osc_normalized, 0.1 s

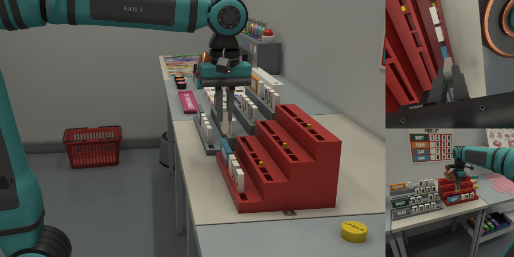R 500 135 147, 0 1 -100, -95 -30 0, 11. Camera 624 -823 432, -19 93 -31, 98 20 -1

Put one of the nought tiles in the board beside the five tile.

[0.054, -0.148, 0.009, 0.000, 0.000, 0.000, 1.00]
